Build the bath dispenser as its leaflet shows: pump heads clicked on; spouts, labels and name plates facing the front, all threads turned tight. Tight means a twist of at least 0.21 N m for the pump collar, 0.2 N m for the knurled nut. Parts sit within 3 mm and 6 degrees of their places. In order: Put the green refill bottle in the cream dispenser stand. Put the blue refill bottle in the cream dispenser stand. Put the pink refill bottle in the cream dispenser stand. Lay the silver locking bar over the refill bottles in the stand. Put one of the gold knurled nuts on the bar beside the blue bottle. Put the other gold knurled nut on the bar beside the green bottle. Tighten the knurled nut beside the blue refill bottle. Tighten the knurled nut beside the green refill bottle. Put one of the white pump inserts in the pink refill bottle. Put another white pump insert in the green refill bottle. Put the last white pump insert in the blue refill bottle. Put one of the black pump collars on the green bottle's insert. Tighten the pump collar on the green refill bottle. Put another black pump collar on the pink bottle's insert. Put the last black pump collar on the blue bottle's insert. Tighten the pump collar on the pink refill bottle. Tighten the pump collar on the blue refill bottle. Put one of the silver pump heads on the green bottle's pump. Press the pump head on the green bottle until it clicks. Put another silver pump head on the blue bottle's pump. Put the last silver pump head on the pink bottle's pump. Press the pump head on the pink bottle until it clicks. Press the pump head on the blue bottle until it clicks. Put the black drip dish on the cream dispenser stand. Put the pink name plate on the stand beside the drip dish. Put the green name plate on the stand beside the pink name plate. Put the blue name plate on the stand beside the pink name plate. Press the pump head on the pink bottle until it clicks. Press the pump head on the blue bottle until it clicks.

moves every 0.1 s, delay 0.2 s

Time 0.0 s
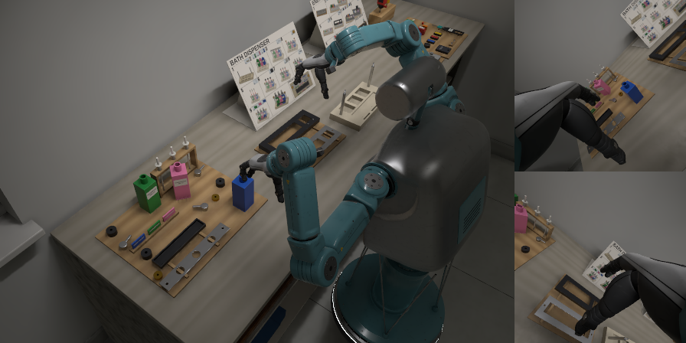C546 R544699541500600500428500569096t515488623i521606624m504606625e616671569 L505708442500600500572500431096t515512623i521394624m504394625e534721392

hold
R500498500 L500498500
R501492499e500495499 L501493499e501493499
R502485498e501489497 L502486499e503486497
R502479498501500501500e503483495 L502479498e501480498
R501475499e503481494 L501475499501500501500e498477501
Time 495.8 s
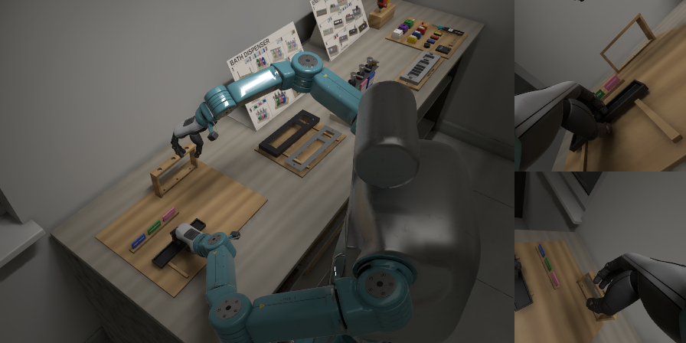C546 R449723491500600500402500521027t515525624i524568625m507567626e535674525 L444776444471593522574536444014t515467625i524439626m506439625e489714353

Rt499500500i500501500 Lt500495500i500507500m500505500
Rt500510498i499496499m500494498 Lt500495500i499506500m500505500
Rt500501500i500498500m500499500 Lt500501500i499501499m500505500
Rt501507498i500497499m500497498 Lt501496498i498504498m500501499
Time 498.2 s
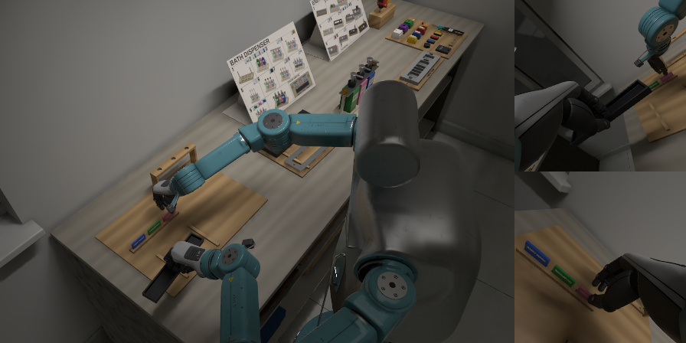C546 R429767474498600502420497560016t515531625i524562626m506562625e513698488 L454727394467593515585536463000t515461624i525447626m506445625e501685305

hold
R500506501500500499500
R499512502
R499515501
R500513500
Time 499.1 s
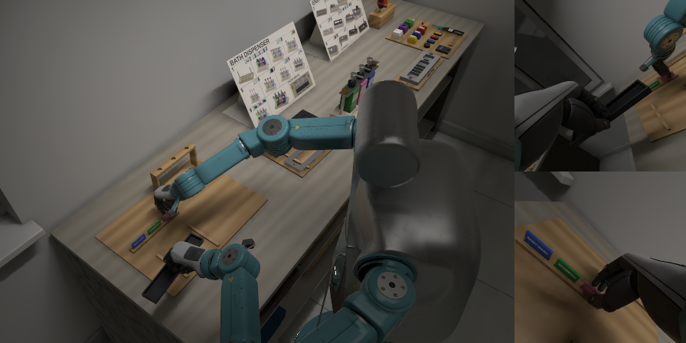C546 R429773474499600502420498560016t515531625i524562626m506562625e513702486 L454727394467593515585536463000t515461624i525447626m506445625e501684304

Rt500504500i500496500m500497500
Rt500506500i500494500m500495500
Rt500506500i500494500m500495500
Rt500505500i500493500m500495500
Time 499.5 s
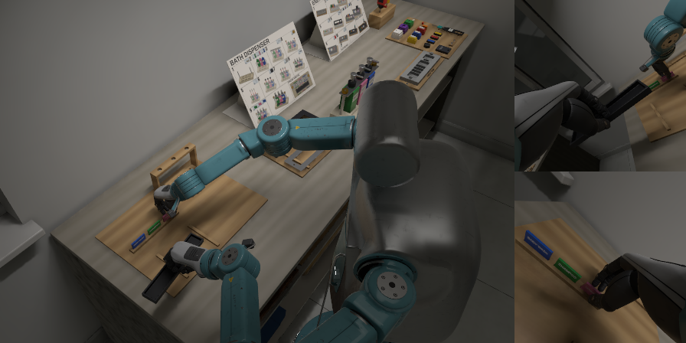C546 R428773474498600502420498560013t515533625i524560626m506561626e513702486 L454727394467593515585536463000t515461624i525447626m506445625e501684304

Rt500505500i500493500m500495500
Rt500505500m500494500
Rt500502500m500499500
Rt500506498i499495498m500499499
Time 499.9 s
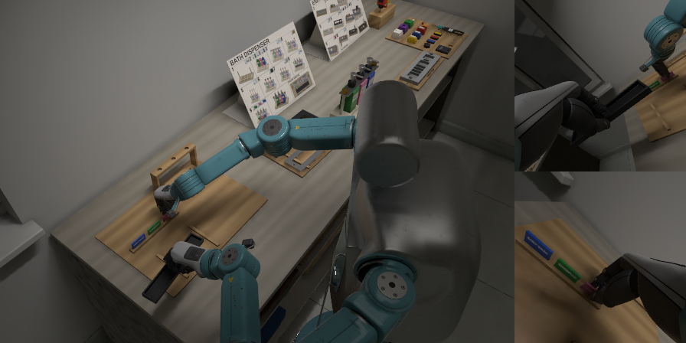C546 R428773474498600502420498560002t515538625i524554627m506555626e513702486 L454727394467593515585536463000t515461624i525447626m506445625e501684304

R500498500t500508497m500499498
R500488500500499500500
R501474502500497500500
R508463507499491499500t501506498
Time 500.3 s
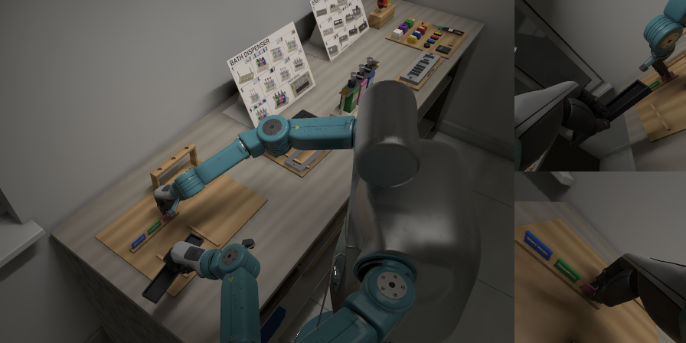C546 R428772474499600502420498560001t515538625i525553626m507554625e513702486 L454727394467593515585536463000t515461624i525447626m506445625e501684304

R514456512499486499500
R518453516499483499500
R520454518499482499500
R522455519500481499500
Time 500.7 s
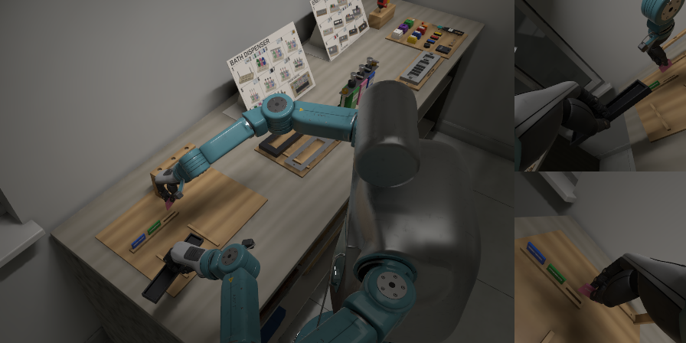C546 R432756478499600501412498547001t515538625i525553626m507555625e516692499 L454727394467593515585536463000t515461624i525447626m506445625e501684304

R522455519500481499500
R522455519499482499500
R522458519499483499500
R519464516500485499500
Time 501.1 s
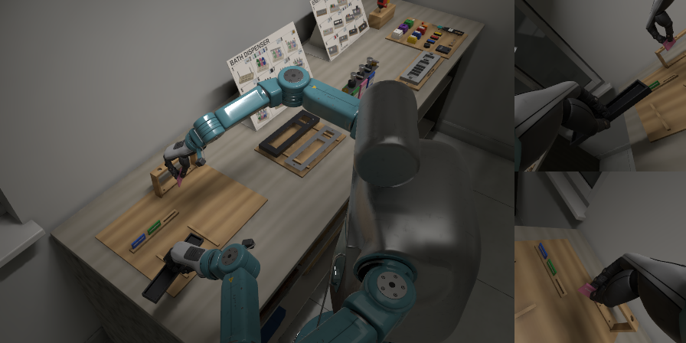C546 R442737485499600501402499522001t515538625i525553626m507555625e527681517 L454727394467593515585536463000t515461624i525447626m506445625e501684304

R514473513500488499500
R507485507
R502495502499498499500
hold
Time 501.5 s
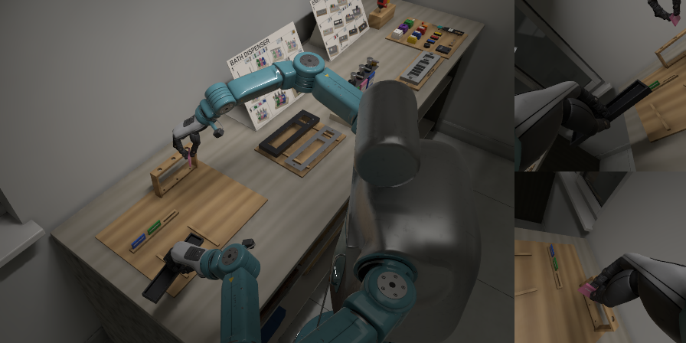C546 R449723492500600500400500502001t515538625i525553626m507555625e537675526 L454727394467593515585536463000t515461624i525447626m506445625e501684304

hold
R499491494
R498484487500500501500
R496487478501500502500
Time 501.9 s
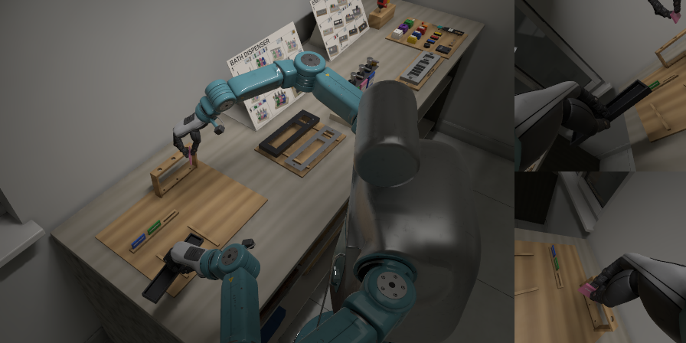C546 R449722492500600500400500502001t515538625i525553626m507555625e538675527 L454727394467593515585536463000t515461624i525447626m506445625e501684304

R495495474500500502500
R497499482t502507498m499497499
R499500494500500501500
hold
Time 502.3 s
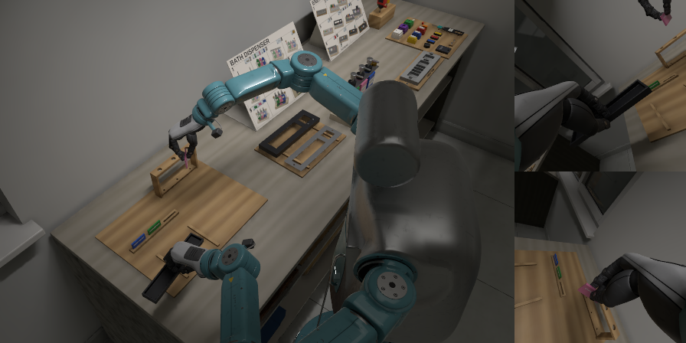C546 R447718482498600500400498501001t515538625i525553626m507555625e534673523 L454727394467593515585536463000t515461624i525447626m506445625e501684304

hold
B500499500
B499496498
B497491494
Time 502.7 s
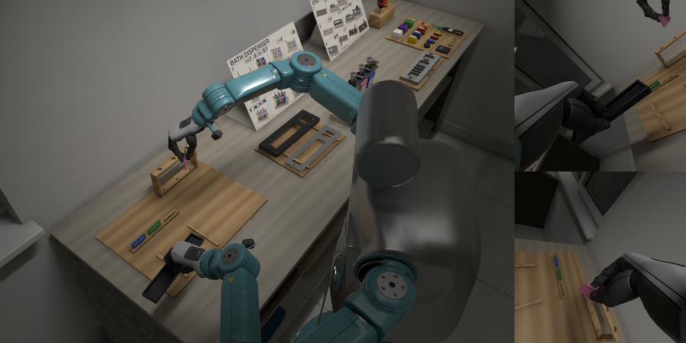C546 R447718482497600500400497502000t515538625i525553626m506555625e534673523 L454727394467593515585536463000t515461624i525447626m506445625e501684304

B495485489
B493479484
B490473480
B488468476
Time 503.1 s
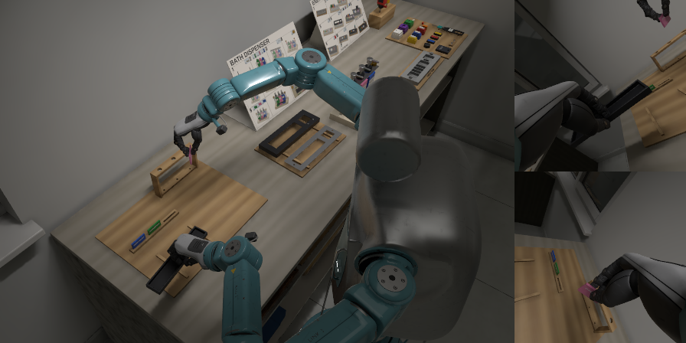C546 R451718490497600500400497504000t515538625i525553626m506555625e538673527 L456727401467593516584536461000t515461624i525447626m506445625e501684309

B487463472
B485458469
B483453465
B481448462
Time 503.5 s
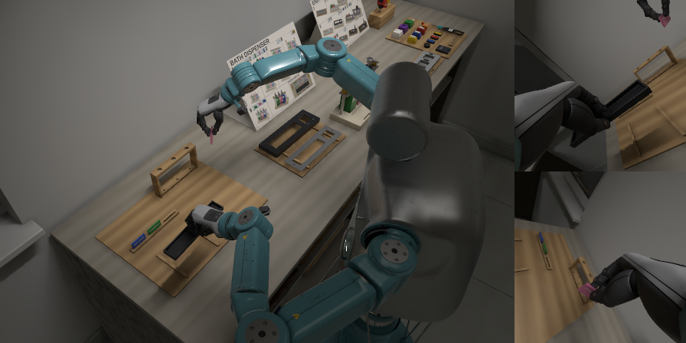C546 R467718514497600500401497512000t515538625i525553626m506555625e555673543 L465727425469593518581536454000t515461624i525447626m506445625e502684328

B480445459
B478442457
B477439455
B476437453
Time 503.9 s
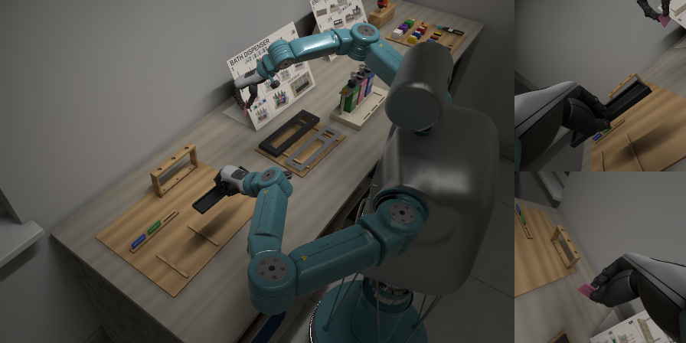C546 R495718549497600500403497524000t515538625i525553626m506555625e584673566 L482727461471593522575536444000t515461624i525447626m506445625e507684359

R501500500 B476436452
B475434451
B475433450
B475433450
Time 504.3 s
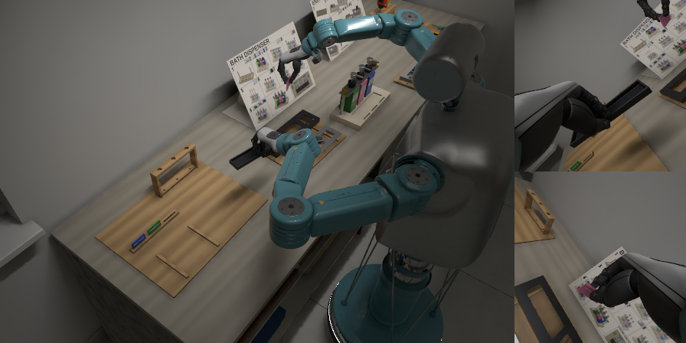C546 R534718586497600501407497538000t515538625i525553626m506555625e624673590 L508727501475593526566536434000t515461624i525447626m506445625e518684396

B475434451
B475435452
B476437452
B477439454
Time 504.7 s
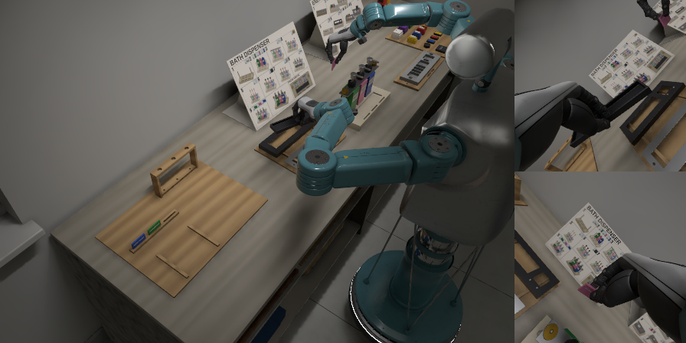C546 R580718619498600501414497552000t515538625i525553626m506555625e670673609 L542727539479593529555536425000t515461624i525447626m506445625e535684433

B478441456
B479444458
B481448461
B483452464
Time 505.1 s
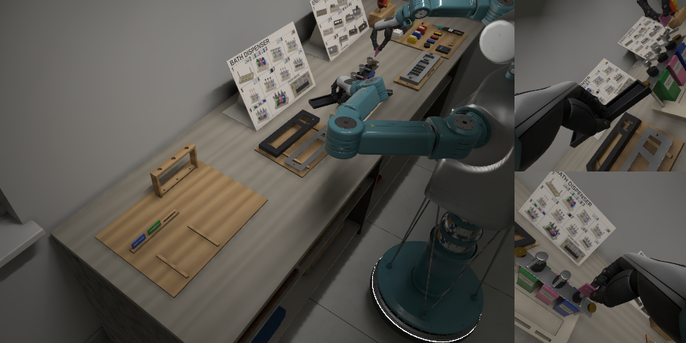C546 R627718642498600501422497563000t515538625i525553626m506555625e715673619 L577727568483593532544536418000t515461624i525447626m506445625e556684465

B484456468
L499500500 B486461471
B488466475
Lt501487495 B490471479
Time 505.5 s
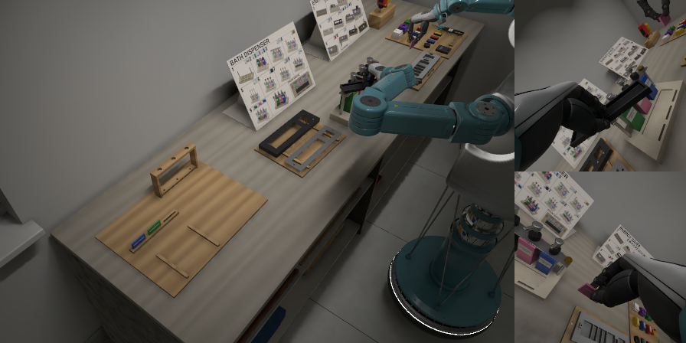C546 R664718655498600502430497571000t515538625i525553626m506555625e751673623 L607727587487593533535536413000t515461624i525447626m506445625e576684488

B492477483
B494483487
B497489492
hold
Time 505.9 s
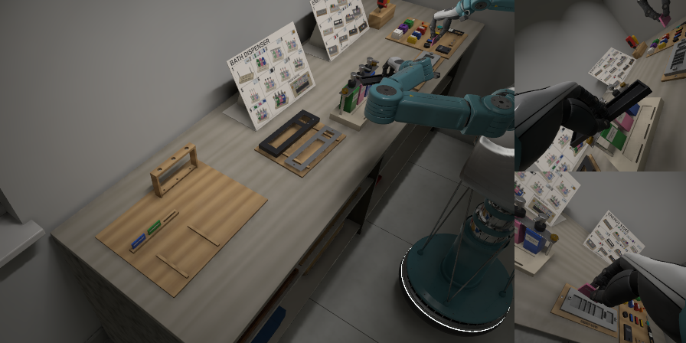C546 R686718660498600502434497575000t515538625i525553626m506555625e773673623 L625727596489593534529536411000t514461624i525447626m506445625e589684500

hold
hold
hold
hold
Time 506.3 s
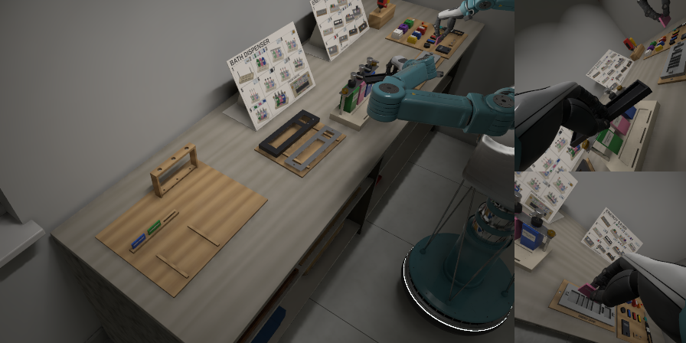C546 R689718661498600502435497576000t515538625i525553626m506555625e777673623 L627727598489593534529536411000t514461624i525448626m506445625e592684503

hold
hold
L500511506499494499500
L500523513497488499500
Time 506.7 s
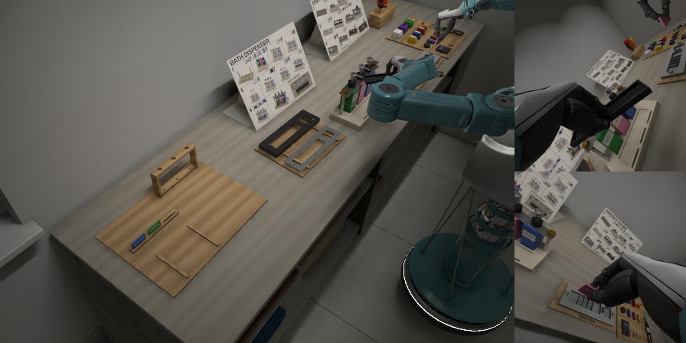C546 R689718661498600502435497576000t515538625i525553626m506555625e777673623 L627727598489593534529536411000t514461624i525448626m506445625e592684503

L499531518496485499500
L498533519497483499500
L498534519497482498500e516516539
L498535520497482498500e518516537
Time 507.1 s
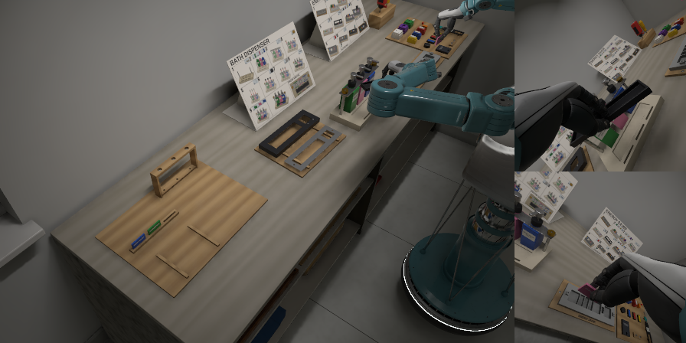C546 R689718661498600502435497576000t515538625i525553626m506555625e777673623 L627737603485595528544532416000t514461624i525448626m506445625e594688513

L497535520497482497500e520517535
L496535519497482497500
L494534519497482497500
L493533519497483497500
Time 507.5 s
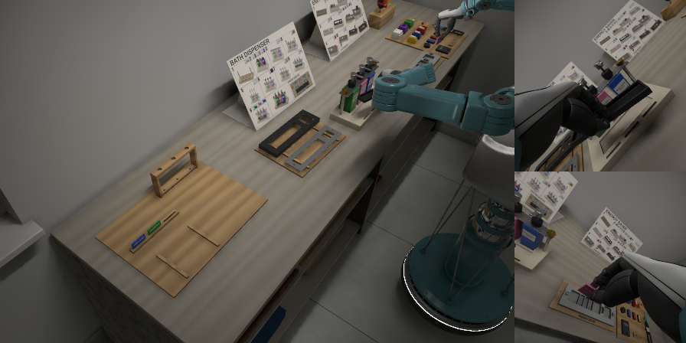C546 R689718661498600502435497576000t515538625i525553626m506555625e777673623 L626752611483597519566526430000t514461624i525448626m506445625e602696529

L493531515498486498500
L494527510499491499500
L496516505500496499500
L499506501
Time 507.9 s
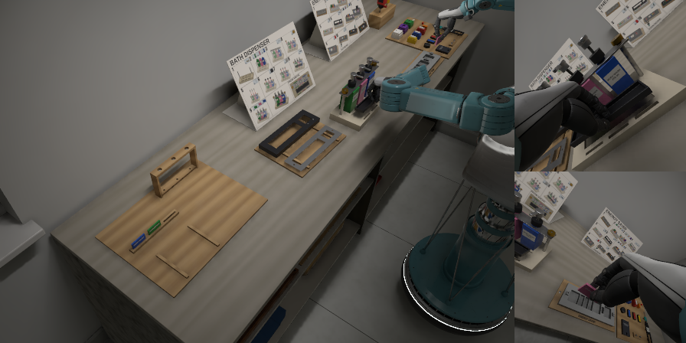C546 R689718661498600502435497576000t515538625i525553626m506555625e777673623 L623766618483598511582520446000t514461624i525448626m506445625e611705539

L500501500
hold
hold
hold
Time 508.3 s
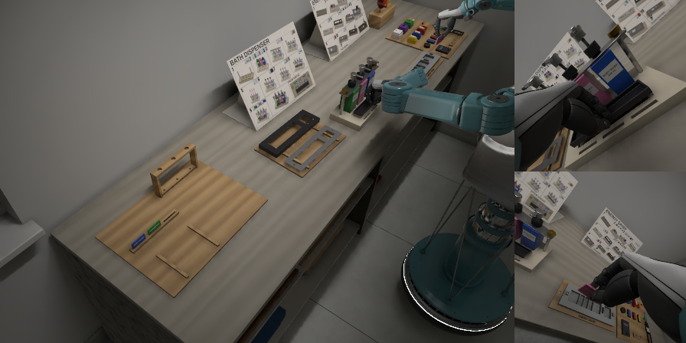C546 R689718661498600502435497576000t515538625i525553626m506555625e777673623 L622769619483598511583520448000t514461624i525448626m506445625e613707540

hold
hold
L499500500
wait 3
L500500500499499500500
L499501500498498498500
L499502500498499497500
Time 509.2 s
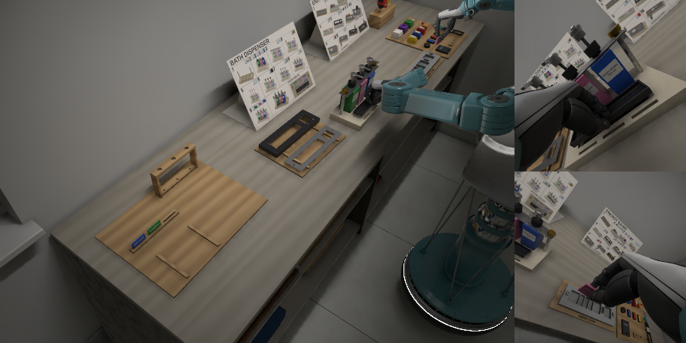C546 R689718661498600502435497576000t515538625i525553626m506555625e777673623 L622769619483598511583520447000t514461624i525448626m506445625e613707540

L499504500
L499505500
L499504501e501499502
L499503501
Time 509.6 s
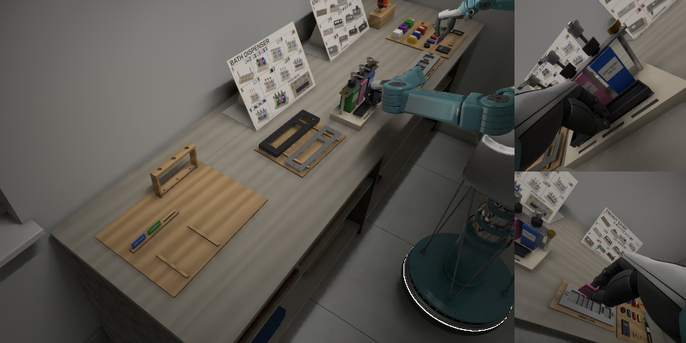C546 R689718661498600502435497576000t515538625i525553626m506555625e777673623 L622770619486599508584516448000t514461624i525448626m506445625e614708540

L499501502
L498501502
hold
L498500501
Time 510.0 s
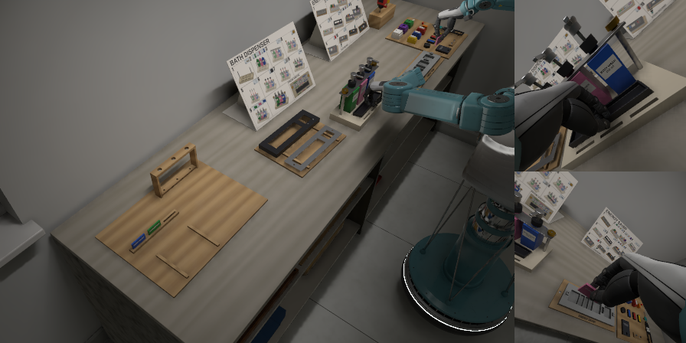C546 R689718661498600502435497576000t515538625i525553626m506555625e777673623 L621772619486599508584516448000t514461624i525448626m506446625e614707541

L499501501
hold
L500501500
hold
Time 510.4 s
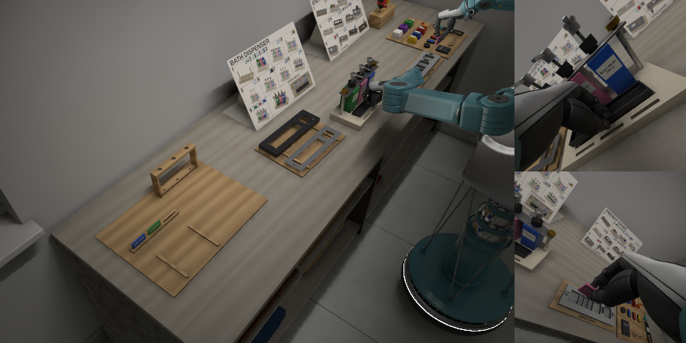C546 R689718661498600502435497576000t515538625i525553626m506555625e777673623 L621772620486599508584516448000t514462624i524448626m506446625e614707541

hold
L502496499500500497500
L503491497500500495500
L502492498500500496500
L501496499500500498500
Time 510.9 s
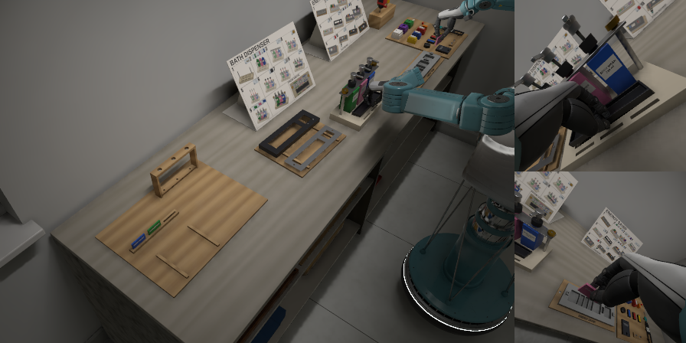C546 R689718661498600502435497576000t515538625i525553626m506555625e777673623 L621771619487599508584515448000t514461624i525448626m506446625e614707541

hold
hold
hold
L500501500500500501500
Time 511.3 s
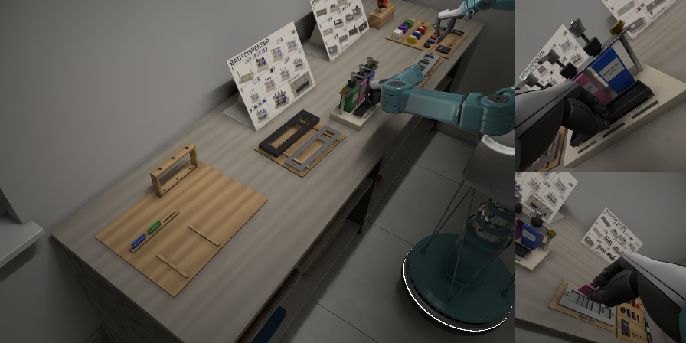C546 R689718661498600502435497576000t515538625i525553626m506555625e777673623 L622769619491599508585512448000t514461624i525448626m506446625e612706539

L500502501501500502500
L501503501
L501505500
L500505500
L499504500t503486495i498505498
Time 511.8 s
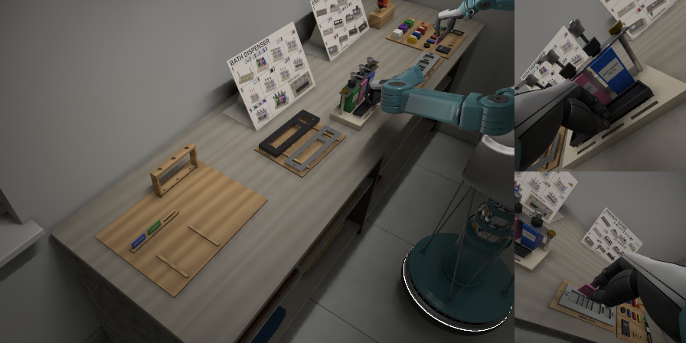C546 R689718661498600502435497576000t515538625i525553626m506555625e777673623 L622770619489599509584514448000t514461624i525448626m506446625e613707540

L498503501
L498502501
L498502501
L498501501
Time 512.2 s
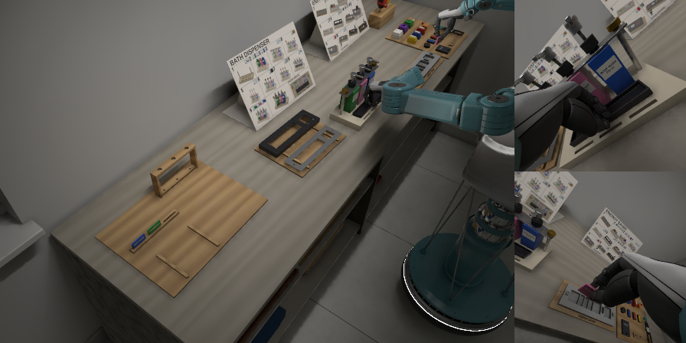C546 R689718661498600502435497576000t515538625i525553626m506555625e777673623 L622772619489599509584514448000t514461624i524448626m506445625e613708540

L500500500
L499500500
hold
hold
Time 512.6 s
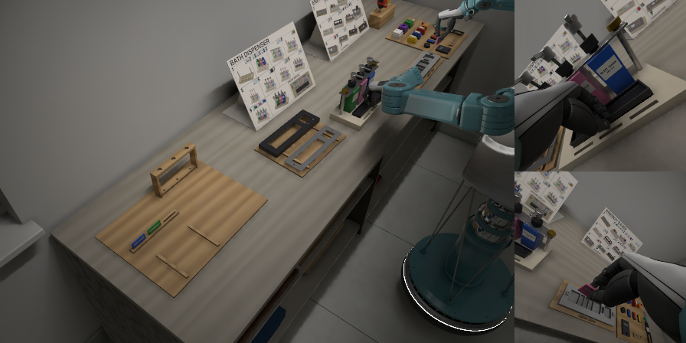C546 R689718661498600502435497576000t515538625i525553626m506555625e777673623 L621772620489599509584514448000t514461624i524448626m506445625e613708540

hold
hold
Lt502487496
L499500501t501494498i499503499m500503499
Lt500501500i500499500m500499500
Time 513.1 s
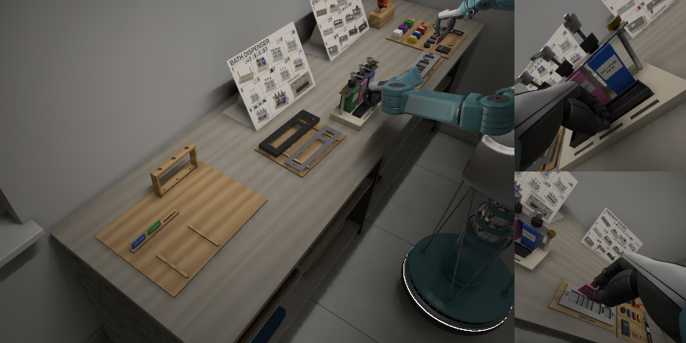C546 R689718661498600502435497576000t515538625i525553626m506555625e777673623 L621772620489599509584514448000t515461624i524447626m506446625e613708540

hold
Lt500501500i500498500m500498500
Lt500502500i500498500m500498500
Lt500503500i500496500m500497500
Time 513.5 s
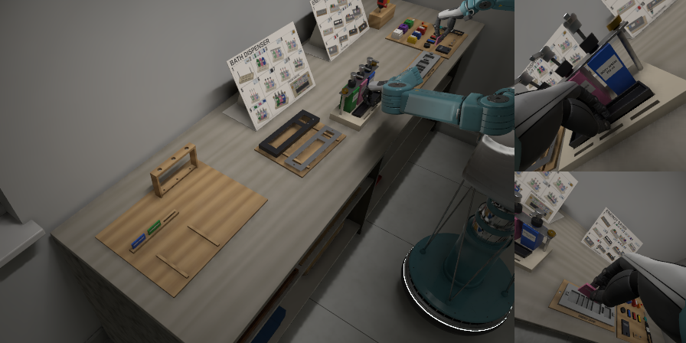C546 R689718661498600502435497576000t515538625i525553626m506555625e777673623 L621772620489599509584514448003t514463624i524446626m506444625e613708540

Lt501505500i500493500m500496500
hold
Lt501502500m500497500
hold
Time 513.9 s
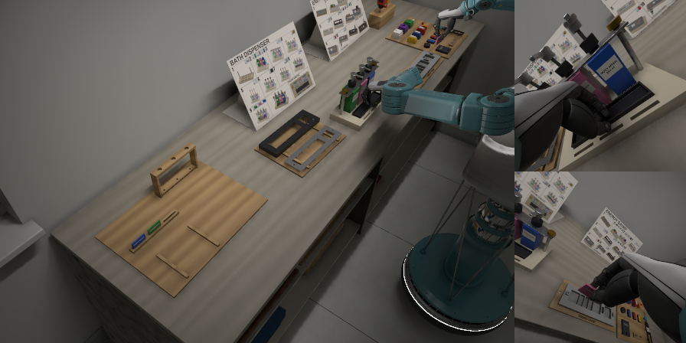C546 R689718661498600502435497576000t515538625i525553626m506555625e777673623 L621772620489599509584514448011t514467624i524441626m506441625e613708540

L500500500
L500499500
L502492499500501500500
L505480496499503500500
L511468490499506499500
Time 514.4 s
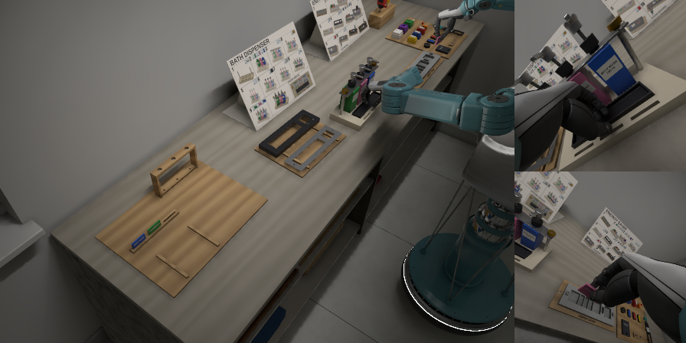C546 R689718661498600502435497576000t515538625i525553626m506555625e777673623 L621771620489599509584514448015t515468624i524439626m506439625e613708540

L518460482499510498500
L517456477498514498500e480474482
L510452476497515498500e479470478
L497451479497515498500e479471473
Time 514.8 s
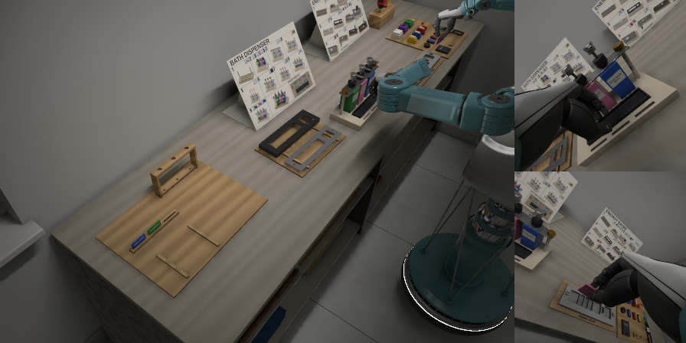C546 R689718661498600502435497576000t515538625i525553626m506555625e777673623 L626757614492599509578512439015t515468624i524439626m506439625e608702536

L483452481497515498500e479473467
L470456486497515498500e480476462
L460463490497514498500e484481462
L453470494497514499500
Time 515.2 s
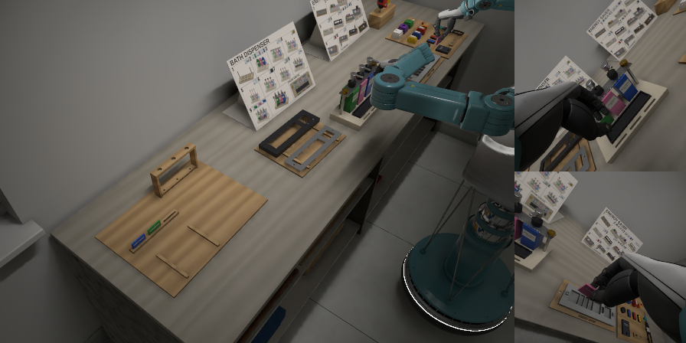C546 R689718661498600502435497576000t515538625i525553626m506555625e777673623 L623737605496600507563508422015t515468624i524439626m506439625e599690525

L449476497497515499500
L446483500497515499500
L445490502497515499500
L455501502498512500500
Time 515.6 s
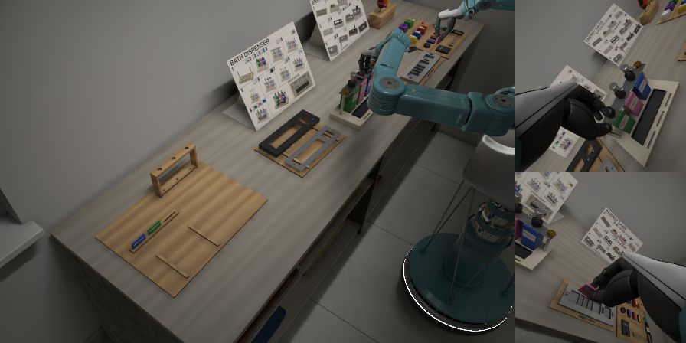C546 R689718661498600502435497576000t515538625i525553626m506555625e777673623 L603725603499600503545503411015t515468624i524439626m506439625e594684511

L472514502499508500500
L487516501
L496508501500501501500
hold
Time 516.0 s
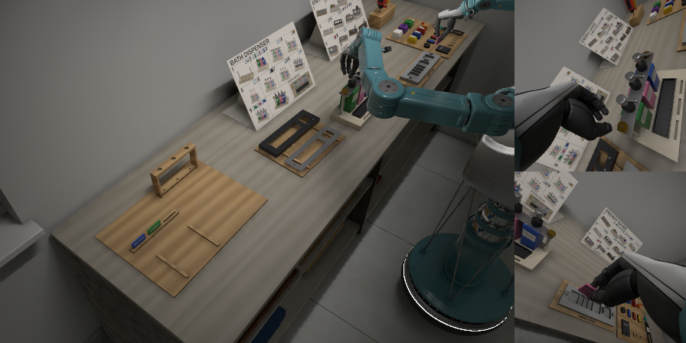C546 R689718661498600502435497576000t515538625i525553626m506555625e777673623 L587727604501600500531500405015t515468624i524439626m506438625e593685509

L501500500
hold
hold
B500501500
B500506500
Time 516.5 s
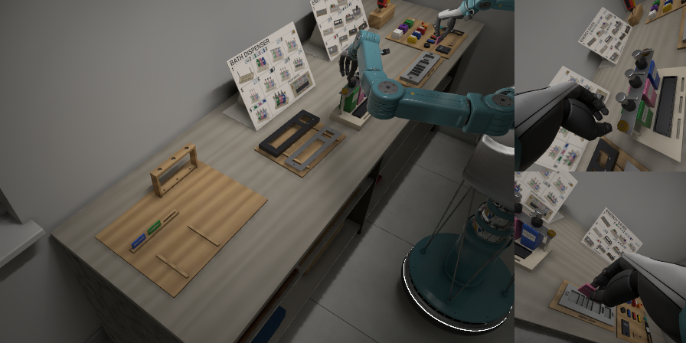C546 R689718661498600502435497576000t515538625i525553626m506555625e777673623 L586728604500600500530500405015t515468624i524439626m506438625e593686509

B500515500
B500525500
B499535500
B499544500
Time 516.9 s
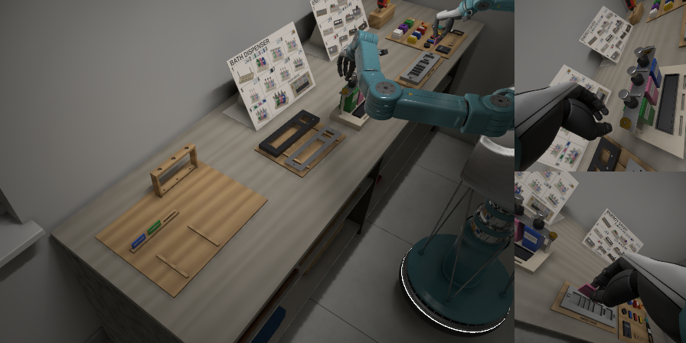C546 R686718659498600502435497576000t515538625i525553626m506555625e774673622 L583728603499600500531500405015t515468624i524439626m506438625e590686507

B500551500
B500557500
B499561500
B499564500
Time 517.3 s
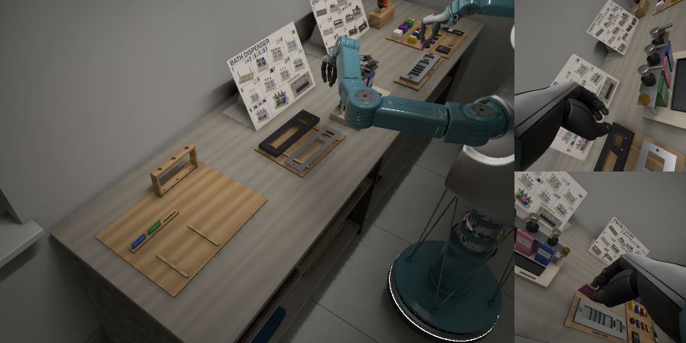C546 R668718649498600502435497576000t515538625i525553626m506555625e758673613 L565728592499600500531500405015t515468624i524439626m506438625e574686498

B499566501
B499566501
B499564500
B500561500
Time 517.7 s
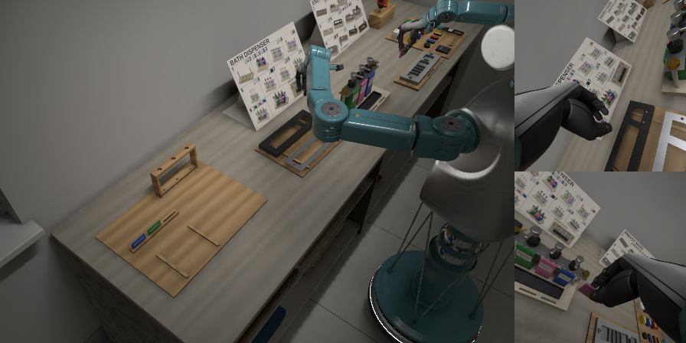C546 R642718634498600502435497576000t515538625i525553626m506555625e734673599 L540728577499600500531500405015t515468624i524439626m506438625e550686484

B500557500
B499551500
B499544500
B500536500
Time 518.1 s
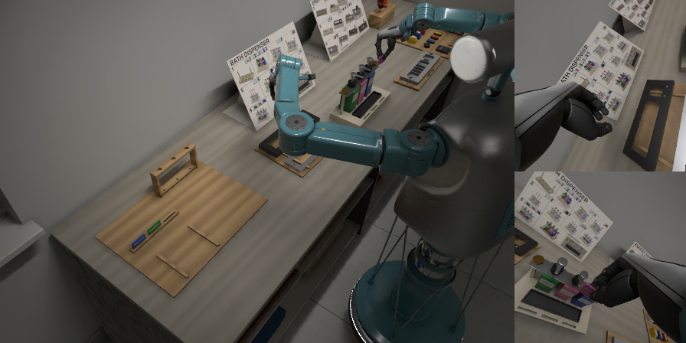C546 R619718621498600502435497576000t515538625i525553626m506555625e710673585 L516728564500600500531500405015t515468624i524439626m506438625e526686470

B500526500
B500516500
B500507500
hold
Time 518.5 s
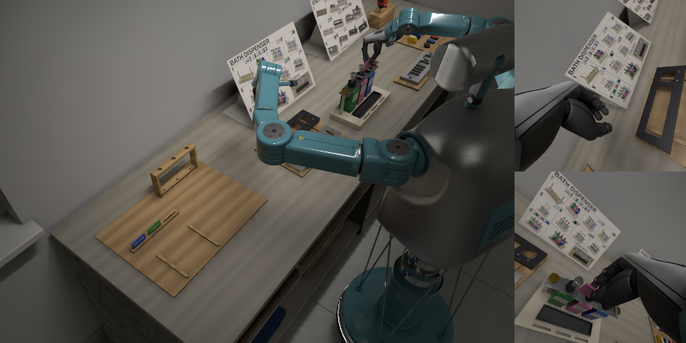C546 R606718614498600502435497576000t515538625i525553626m506555625e695673577 L504728557500600500531500405015t515468624i524439626m506438625e511686462

hold
hold
hold
R512505498500499501500
